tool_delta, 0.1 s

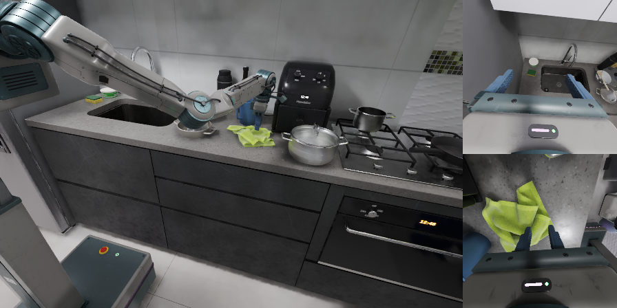R 136 410 925, -4 100 4, -27 3 -96, 35. L -958 -155 1101, 22 58 79, 96 0 -27, 110. Camera 1411, 2 52 85, 100 -3 0

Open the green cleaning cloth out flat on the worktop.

R497514501496505483501 L500500500
